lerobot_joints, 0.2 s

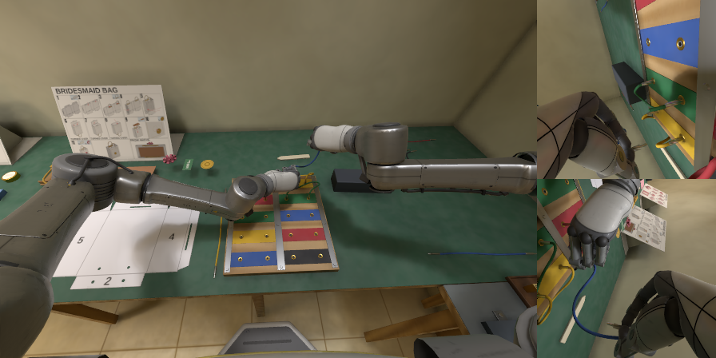R joints 58 72 -77 130 10 -43 17, 635 -196 215, 74 -21 -63, 28 96 1, 0, tips 19 45 123, 20 61 124, 7 48 68, -11 47 61. L joints 64 35 -97 105 -28 -40 31, 619 -85 108, 91 -13 -40, 15 99 1, 0, tips 18 -44 123, 19 -60 124, 7 -47 71, -11 -45 63. Torso joints 733. Base. Head -2 49. Camera 134 -4 629, 66 -3 -75, -4 -100 0
{"right_j1.pos": 58.0, "right_j2.pos": 72.2, "right_j3.pos": -77.2, "right_j4.pos": 130.1, "right_j5.pos": 10.2, "right_j6.pos": -42.6, "right_j7.pos": 16.7, "right_grip.pos": 0, "right_thumb_x.pos": 18.7, "right_thumb_y.pos": 45.2, "right_thumb_z.pos": 122.6, "right_index_x.pos": 19.7, "right_index_y.pos": 60.7, "right_index_z.pos": 123.7, "right_middle_x.pos": 6.7, "right_middle_y.pos": 48.4, "right_middle_z.pos": 68.2, "right_ring_x.pos": -10.7, "right_ring_y.pos": 46.7, "right_ring_z.pos": 60.7, "left_j1.pos": 64.3, "left_j2.pos": 35.1, "left_j3.pos": -97.3, "left_j4.pos": 104.6, "left_j5.pos": -28.3, "left_j6.pos": -39.9, "left_j7.pos": 30.9, "left_grip.pos": 0, "left_thumb_x.pos": 18.5, "left_thumb_y.pos": -43.6, "left_thumb_z.pos": 122.7, "left_index_x.pos": 19.1, "left_index_y.pos": -59.6, "left_index_z.pos": 123.6, "left_middle_x.pos": 6.7, "left_middle_y.pos": -47.1, "left_middle_z.pos": 71.0, "left_ring_x.pos": -10.8, "left_ring_y.pos": -44.7, "left_ring_z.pos": 63.2, "t1.pos": 732.9, "forward.pos": 0.0, "left.pos": 0.0, "turn_left.pos": 0.0, "pan.pos": -2.3, "tilt.pos": 48.6}

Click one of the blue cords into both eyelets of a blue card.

{"right_j1.pos": 45.9, "right_j2.pos": 73.5, "right_j3.pos": -73.8, "right_j4.pos": 126.5, "right_j5.pos": -5.2, "right_j6.pos": -35.3, "right_j7.pos": 18.6, "right_grip.pos": 0, "right_thumb_x.pos": 19.7, "right_thumb_y.pos": 55.0, "right_thumb_z.pos": 118.3, "right_index_x.pos": 21.0, "right_index_y.pos": 51.8, "right_index_z.pos": 119.3, "right_middle_x.pos": 6.7, "right_middle_y.pos": 48.6, "right_middle_z.pos": 68.5, "right_ring_x.pos": -10.7, "right_ring_y.pos": 46.4, "right_ring_z.pos": 61.4, "left_j1.pos": 63.5, "left_j2.pos": 35.1, "left_j3.pos": -99.8, "left_j4.pos": 111.2, "left_j5.pos": -27.3, "left_j6.pos": -46.4, "left_j7.pos": 29.4, "left_grip.pos": 1, "left_thumb_x.pos": 18.6, "left_thumb_y.pos": -48.9, "left_thumb_z.pos": 120.3, "left_index_x.pos": 19.7, "left_index_y.pos": -55.7, "left_index_z.pos": 121.7, "left_middle_x.pos": 6.6, "left_middle_y.pos": -47.2, "left_middle_z.pos": 70.9, "left_ring_x.pos": -10.8, "left_ring_y.pos": -44.7, "left_ring_z.pos": 63.1, "t1.pos": 731.5, "forward.pos": 0.0, "left.pos": 0.0, "turn_left.pos": 0.0, "pan.pos": -2.3, "tilt.pos": 48.6}
